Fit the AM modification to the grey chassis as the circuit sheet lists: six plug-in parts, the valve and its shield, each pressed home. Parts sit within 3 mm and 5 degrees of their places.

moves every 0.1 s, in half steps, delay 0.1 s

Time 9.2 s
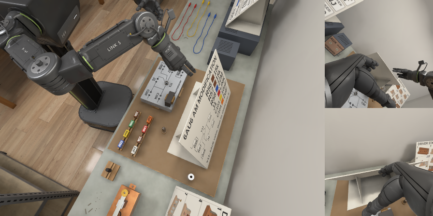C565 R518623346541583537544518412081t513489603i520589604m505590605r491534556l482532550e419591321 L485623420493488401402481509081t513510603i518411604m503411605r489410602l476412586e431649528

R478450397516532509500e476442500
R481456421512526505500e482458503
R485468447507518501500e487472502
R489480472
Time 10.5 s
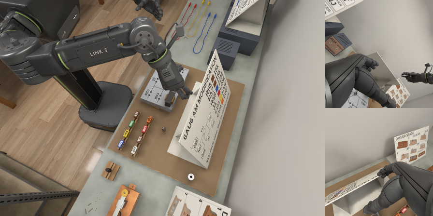C565 R519615324544581538525530408066t513499605i520576606m505579605r491534556l482532550e418584324 L485623420493488401402481509081t513510603i518411604m503411605r489410602l476412586e431649528

R563520473t500511500i500496500m500489500
R554518478t500505500i500495500m500495500
R534512485i500499500
R517506493t500505500i500496500m500499500r500500499
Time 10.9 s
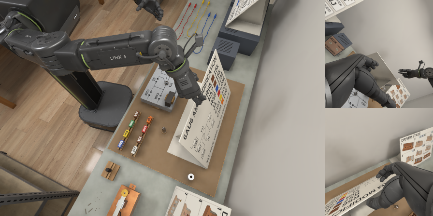C565 R529618320543582538525530408051t513507605i520570605m505571605r491534556l482532550e429590336 L485623420493488401402481509081t513510603i518411604m503411605r489410602l476412586e431649528

Rt500502500i500498500m500498500
Rt500503500i500498500
Rt500507499i500496500m500495499r500500499l501501499
R496500499t499500500i501500500m500499500r500500501l501500500
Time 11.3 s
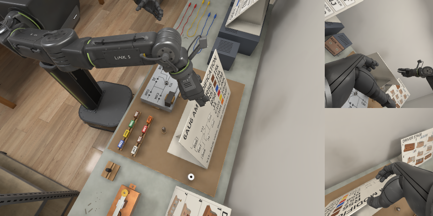C565 R530619320544582538525529408044t513512604i520568605m505568605r491534555l482533550e430590338 L485623420493488401402481509081t513510603i518411604m503411605r489410602l476412586e431649528

Rt500499500i500501500r500500501
R492500501500498500500i500501500m500501500
R476510503496492499500t500499500
R455522506490484496500
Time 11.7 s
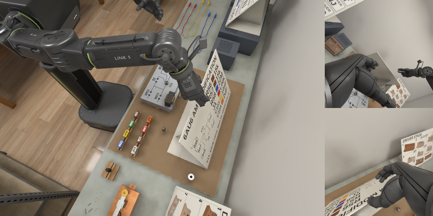C565 R530619320544582538526529408044t513511604i520568605m505568605r491533556l482532550e429590336 L485623420493488401402481509081t513510603i518411604m503411605r489410602l476412586e431649528

R432538508485476495500e417486397
R417548510481470494500
R406554514480466496500
R401558517478462494500
